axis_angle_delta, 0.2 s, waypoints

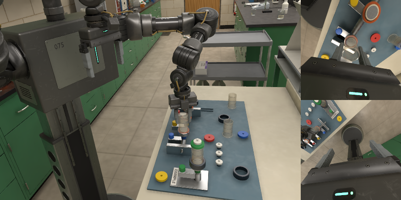R 315 -33 496, 0 0 -100, 0 -100 0, 110. L 376 283 152, 0 0 -100, 71 71 0, 43. Camera 873 -485 738, -58 67 -46, 78 62 -9

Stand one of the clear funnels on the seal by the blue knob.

right position: 0.0 0.0 0.0; rotation: -0.03 0.03 1.00 0.4
left position: 0.0 0.0 0.0; rotation: -0.40 0.07 -0.91 0.3; gripper: 5.8
